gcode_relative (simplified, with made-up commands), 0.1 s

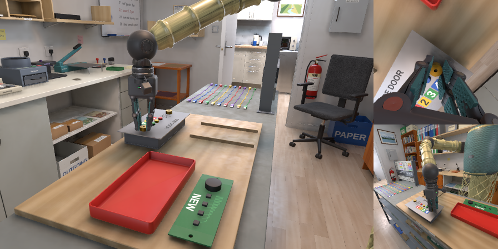R 806 152 92, 1 0 -100, 79 61 1, 21. Camera 235 671 367, 57 -74 -34, -78 -62 3

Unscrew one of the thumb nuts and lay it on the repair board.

G91 G1 X0.0 Y0.0 Z0.0 A0.0 B0.0 C11.0 S19.5
